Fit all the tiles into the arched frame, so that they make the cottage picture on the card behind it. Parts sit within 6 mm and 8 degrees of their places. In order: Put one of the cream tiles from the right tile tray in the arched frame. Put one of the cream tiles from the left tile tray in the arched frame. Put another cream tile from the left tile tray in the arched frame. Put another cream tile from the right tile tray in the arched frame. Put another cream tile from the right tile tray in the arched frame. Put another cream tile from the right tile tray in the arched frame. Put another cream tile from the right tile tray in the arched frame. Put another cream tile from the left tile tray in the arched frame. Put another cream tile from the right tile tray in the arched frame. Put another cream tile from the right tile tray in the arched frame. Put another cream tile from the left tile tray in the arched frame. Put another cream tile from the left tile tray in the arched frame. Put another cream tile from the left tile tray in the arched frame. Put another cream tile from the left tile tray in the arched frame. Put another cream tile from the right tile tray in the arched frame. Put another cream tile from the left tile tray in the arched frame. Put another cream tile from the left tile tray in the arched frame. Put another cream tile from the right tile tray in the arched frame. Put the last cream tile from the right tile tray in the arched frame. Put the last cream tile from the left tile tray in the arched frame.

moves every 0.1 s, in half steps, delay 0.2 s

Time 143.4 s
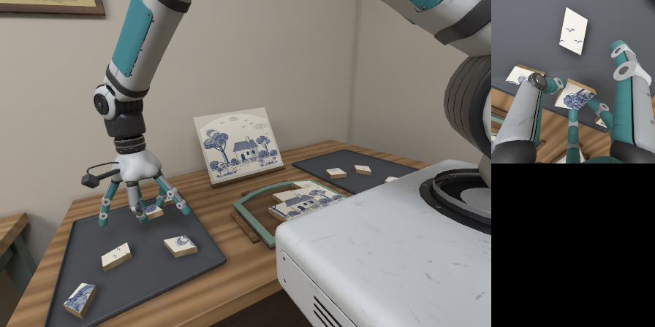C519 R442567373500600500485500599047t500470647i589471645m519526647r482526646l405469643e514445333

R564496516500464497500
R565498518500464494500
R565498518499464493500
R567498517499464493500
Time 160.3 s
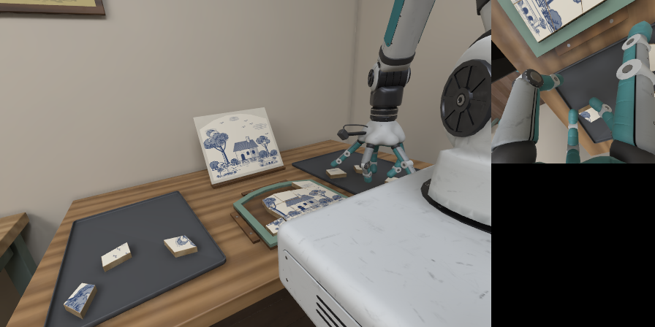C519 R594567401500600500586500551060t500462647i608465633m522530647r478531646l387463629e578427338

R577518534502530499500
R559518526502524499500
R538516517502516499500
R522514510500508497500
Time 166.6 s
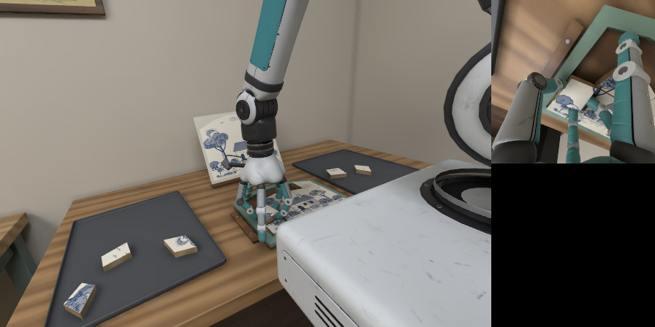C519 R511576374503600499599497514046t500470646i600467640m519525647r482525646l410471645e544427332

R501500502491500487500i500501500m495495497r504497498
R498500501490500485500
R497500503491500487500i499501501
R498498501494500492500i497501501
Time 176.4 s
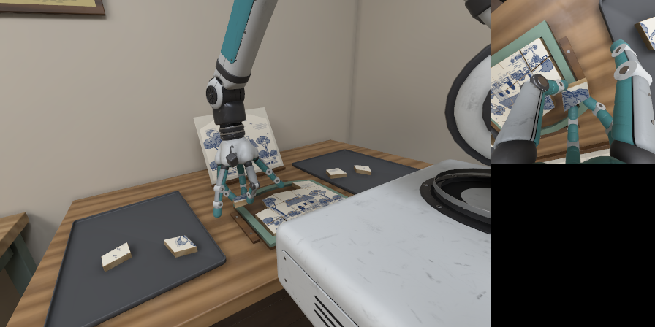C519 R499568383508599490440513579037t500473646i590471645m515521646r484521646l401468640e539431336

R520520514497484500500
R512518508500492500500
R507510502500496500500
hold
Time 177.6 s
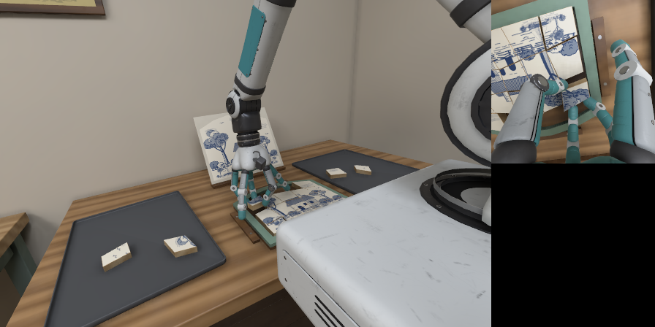C519 R506575389506599486425514565037t500473646i590471645m515521646r484521646l401468640e540435344

R511502488
R509498489
hold
hold
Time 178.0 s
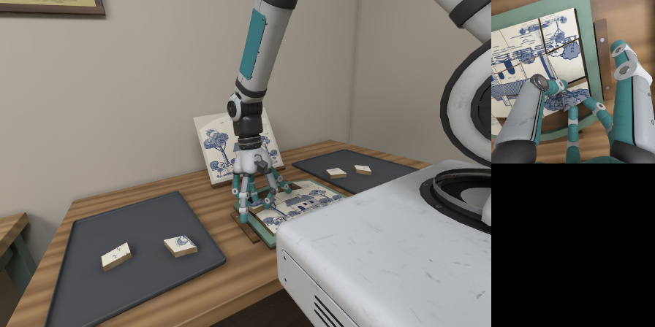C519 R507577388506599486425513565037t500473646i590471645m515521646r484521646l401468640e540435345

hold
Rt500503499m500498500r500497499
Rt500501500m500499500r501500500
Rt500499500m500501500r500501500
Rm501501500r499501500
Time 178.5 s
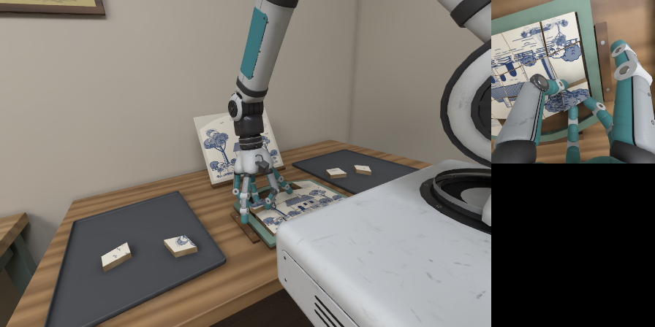C519 R507577387506599486425513565038t500473646i590471645m515521646r484521646l401468640e540434344

Rt500499500
Rt500499500m501501500r498501500
Rt500497500m502503500r498502500
R503496500r498502500
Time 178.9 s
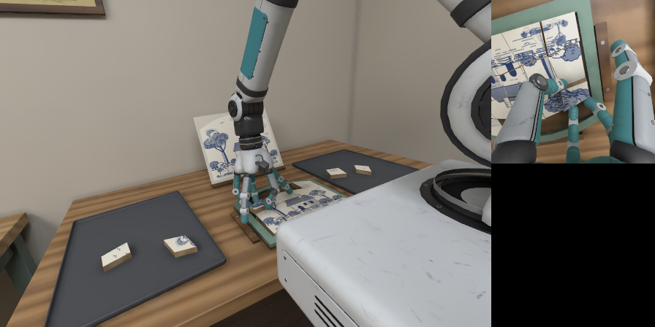C519 R507577387506599486425513565041t500471647i590471645m516523647r484523647l401468640e540434344

R503492500i511496494m502503500r498502500l494498495
R502486499t500499500i515495491r499502500l493498495
R495474494i517495488m501501500l492497494
R484464490501500502500t500499500i512496491m501501500r499501500l492497493
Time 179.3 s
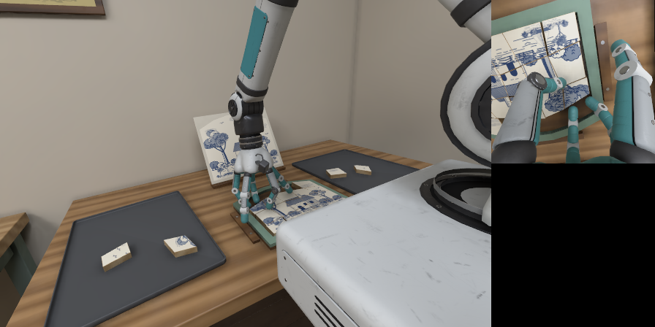C519 R507576388506599486425513565046t500468647i592470644m518525647r482525647l400467640e540434344

R464464483504500502500t500497500i509497493m502502500r498503500
R445472473504500502500m502502500
R426480466505498503500i502499498l496499496
R415488459507498505500i501500499
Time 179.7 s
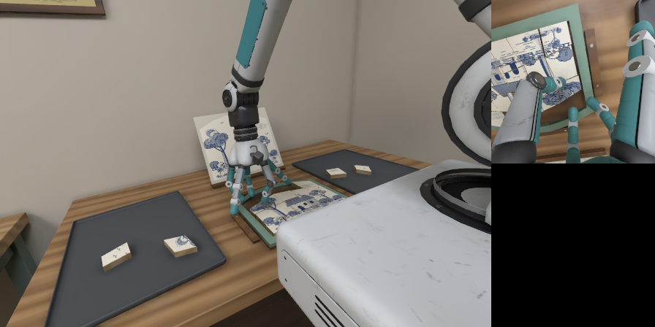C519 R503570385505599488425512565050t500467647i610464632m519527647r481527647l392465633e541431339

R411494458507498505500
R410498456508498503500i502500498l498499498
R410498456508498503500
R408496457507498505500i503499497
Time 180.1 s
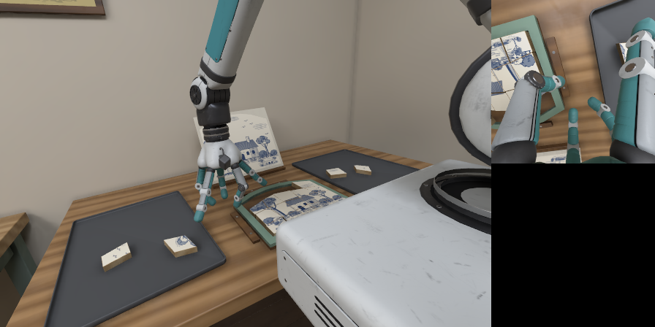C519 R484567377503600493424507565054t500465647i611464631m521528647r479529647l391465633e535431334

R410498459507498505500l496499496
R411500458505498503500
R411502458503498503500
R411504458l498499498
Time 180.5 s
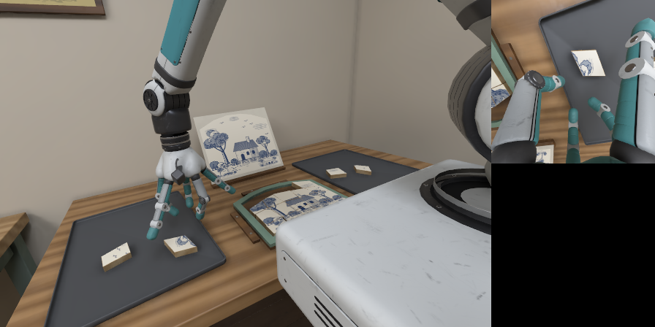C519 R464567368501600499423502564054t500465647i611464631m521528647r479529647l392465633e526434329

R411508458
R412512459500498503500
R425516464
R443516473l496499496
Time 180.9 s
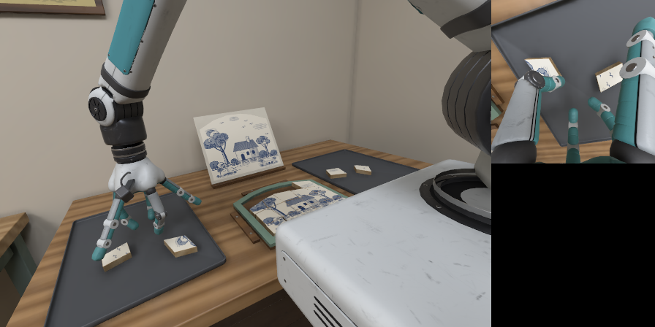C519 R443568358501600500423501563054t500465647i612464630m521528647r479529647l392465634e515441327

R463514482
R481512490l497499498
R493506495
R500500497500498500500l496499496
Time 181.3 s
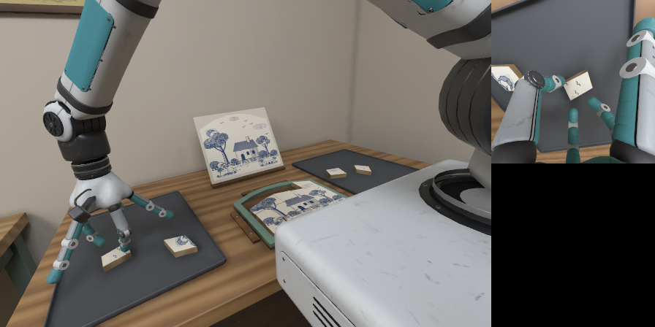C519 R430572352500600500422500563054t500465647i612464630m521528647r479529647l392465633e507448325

hold
hold
R500510500
R499522498
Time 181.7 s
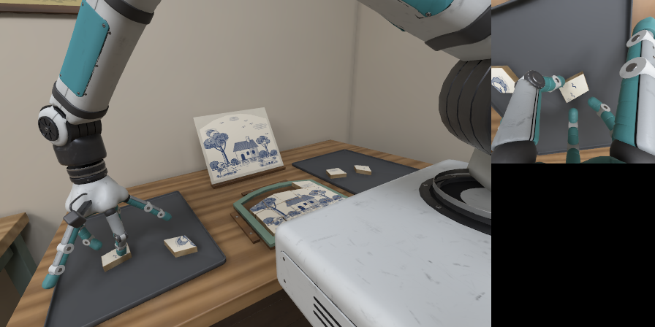C519 R428573352500600500421500562054t500465647i612464630m521528647r479529647l389464630e505449325

R499524498
R500518500t500502500i501500499m499498500r501498500
R503512500t500505500m497496500r503496500
R503506500t500505500m497496500r503496500
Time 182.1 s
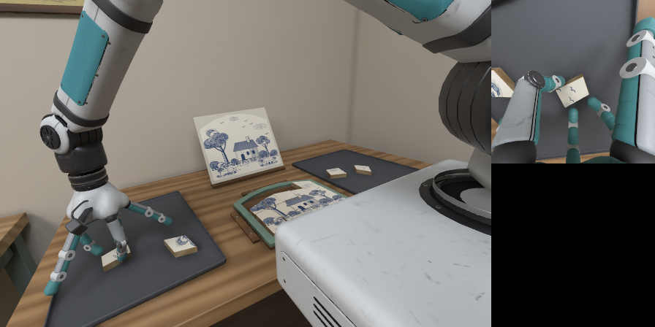C519 R428577352500600500421500562054t500465647i612464630m521528647r479529647l388463629e504451325

Rt500505500m497496500r503496500
Rt500505500i502499498m497496500r503496500
Rt500502499m499498499r501498499
Rt500505497i499500500m497496498r502496498l504501503
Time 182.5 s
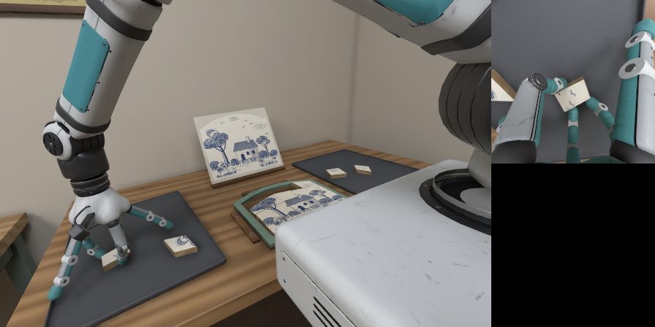C519 R428580352500600500421500562045t500470647i611464631m518525647r482525647l388463629e503453326

Rt500507496i495501504m497495497r503496497l506502505
R503492497i493502506m497495498r503495498l506502505
R504484499t500507498i494502504l506502505
R507468502501502502500i496501503l506502505
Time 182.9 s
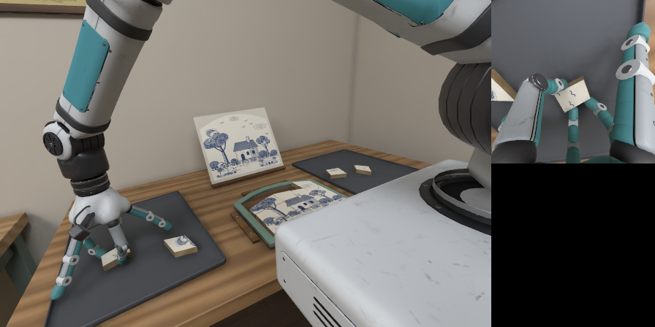C519 R428580352500600500421500562041t500472646i606465635m516523646r484524646l392465633e503453326

R512456505501506502500l506502504
R527454513500514500500r501495498l506502504
R545458525499522498500i501500500m498495498l506502504
R561470535498532501500l507502504
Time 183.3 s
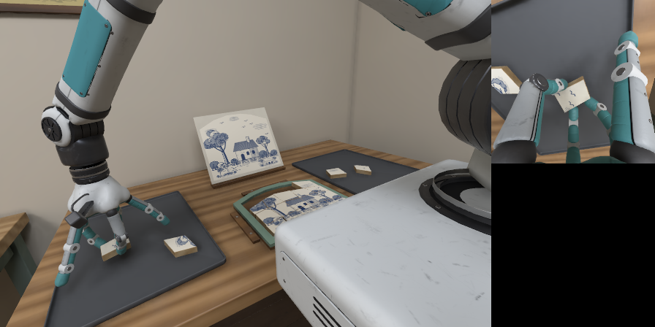C519 R429573353500600501424499565041t500472647i600467640m516523646r484524646l399467638e506449325

R569482538500536500500l507502504
R572492541500538500500i498501501l507502504
R572496541500538500500i497501502l505502503
R572498541499538498500i496501502
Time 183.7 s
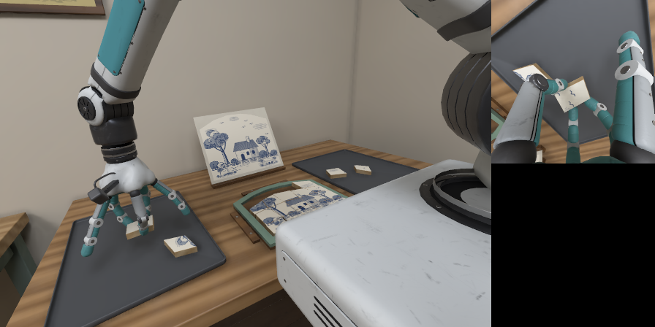C519 R442567360500600500441500581041t500472647i600468640m516523646r483523646l407469643e514441327

R571498540500536497500
R571498540502536499500i497501501r501495499
R571498540500538500500i496501502m499494498
R572498541500538500500i496502502
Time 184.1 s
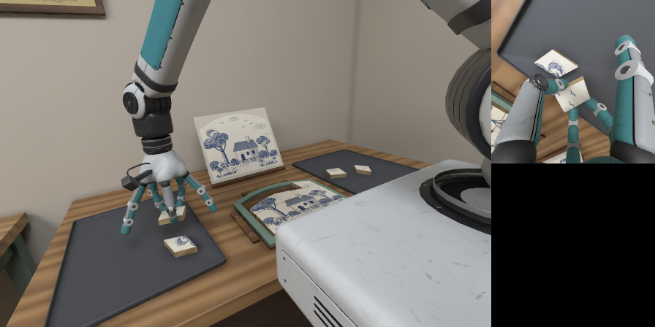C519 R458567370500600500467500594041t500472647i595469642m516523646r483523646l410471645e522437330

R572498541502538499500t500507497i496502502
R572498541502538499500
R571498540500536497500
R571496540500536497500
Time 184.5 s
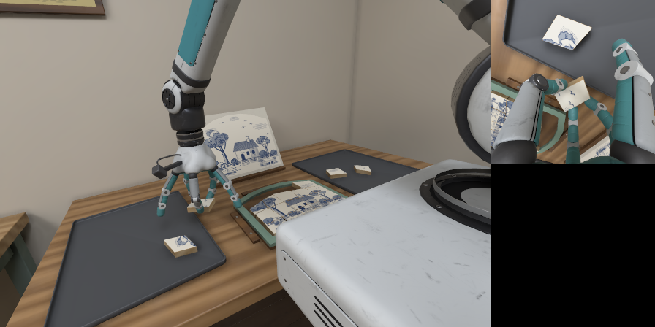C519 R473567379500600500496500600041t500471647i591471644m517523646r483523646l411471645e530434333

R572498538502538499500
R572498541502538499500
R572498541502536499500
R572498541502536499500
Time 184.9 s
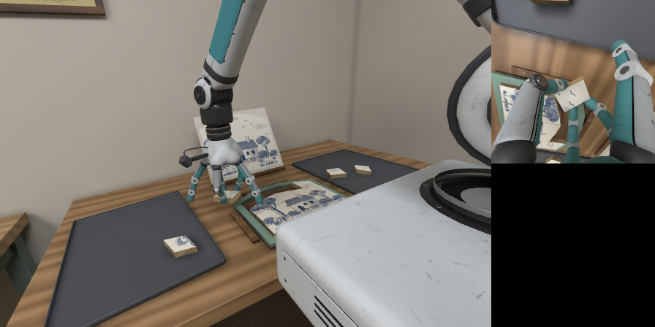C519 R489567388501600500525500597041t500472647i590471645m517523646r483523646l411471645e536432336

R571498540500538497500
R571498540500538497500
R572498541502538499500
R573500540502538499500
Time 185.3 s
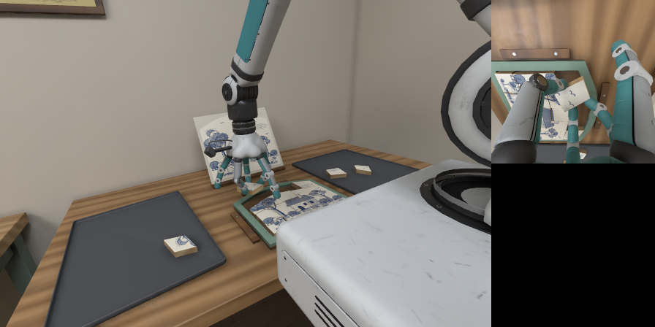C519 R504567398502600500551499586041t500472647i590471645m517523646r483523646l411471645e542431339

R571500540502536499500
R571504540502536499500
R569508538502536499500
R561512535502532499500
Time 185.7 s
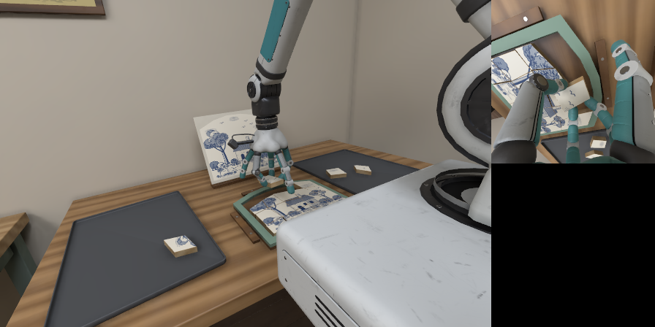C519 R519568407502600500573499568041t500472647i590471645m517523646r483523646l411471645e548431343

R547516528502526499500
R533520517502516499500
R518518508502508499500
R507510502
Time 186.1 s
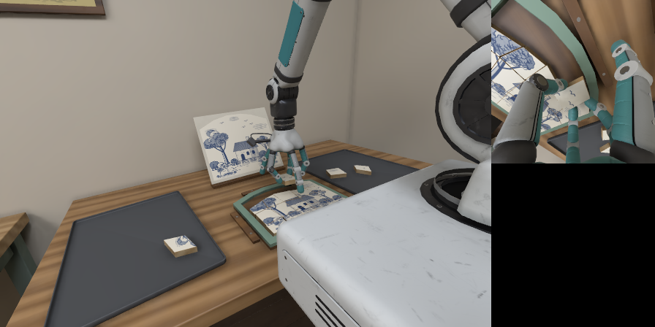C519 R531571414503600499587498550041t500472647i590471645m517523646r483523646l411471645e552433348

hold
hold
hold
R503504500498502501500
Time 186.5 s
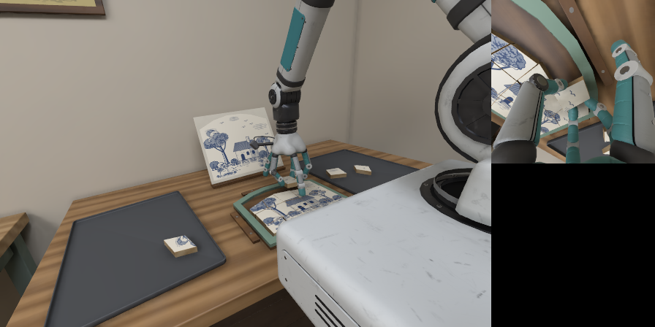C519 R532573415503600500588497548041t500472647i590471645m517523646r483523646l411471645e552435351

R503512503497502500500
R503510503
R502504499i499500500m500494498r500494498
R509500492
R515500490499500498500
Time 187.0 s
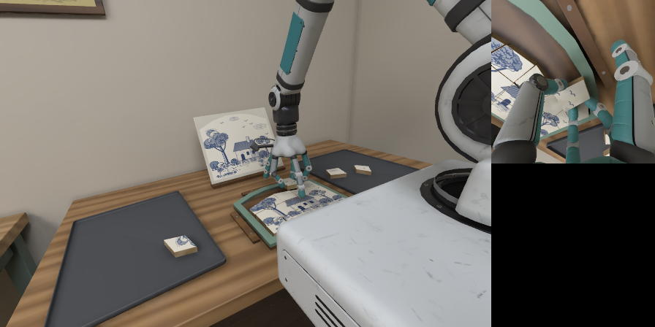C519 R533575415504600498588498547041t500472647i590471645m517523646r483523646l411471645e552436353

R510500494499500490500
R497502497502500480500
R492502497503500473500
R493502498503500473500
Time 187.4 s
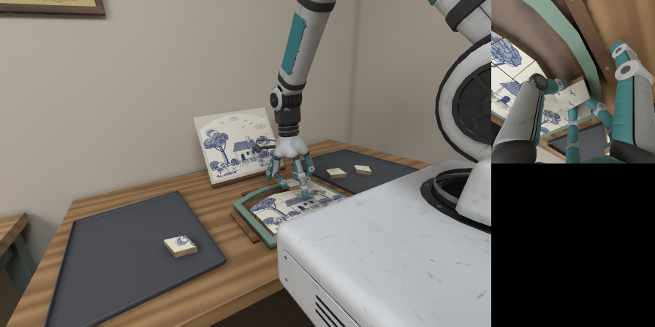C519 R535576414507600498588495547041t500471647i589471645m517523646r483523646l411471645e552436352

R497500500503500485500
hold
hold
Rt500506498m500496499r500496499
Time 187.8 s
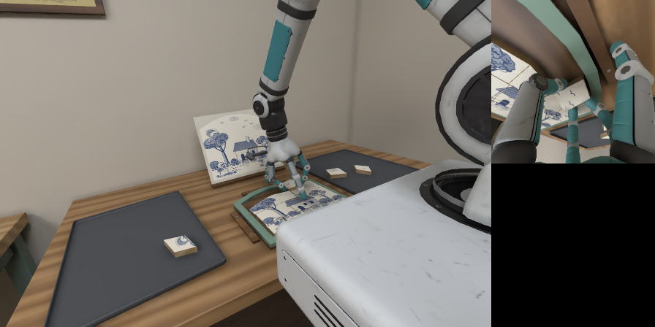C519 R533576414523597500586479547041t500471647i589471645m517522646r483523646l411471645e546438353

Rt500502500m500499500r500499500
Rt500499500m500501500r500501500
Rr499501500
Rt500499499m501501500
